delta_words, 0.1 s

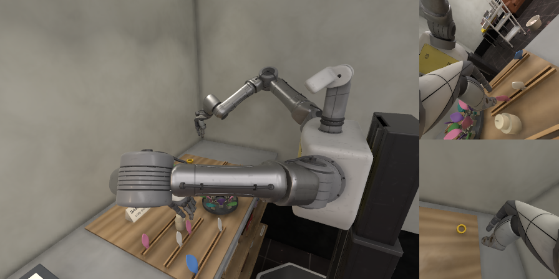R -68 438 1149, 0 100 0, -53 0 85, 7, tips 16 34 135, 16 67 136, 7 48 80, -11 44 71. L -101 539 586, 26 95 16, -87 16 46, 7, tips 16 -34 134, 16 -67 136, 7 -47 80, -11 -44 71. Base. Camera 641, -1 38 92, 100 3 0

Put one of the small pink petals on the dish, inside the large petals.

R right 0 close 1t500500500i500500500m500500499r500500500 L down 23 tipaway 0 open 1t501500500i501500500m500500500r500500500 B500500500
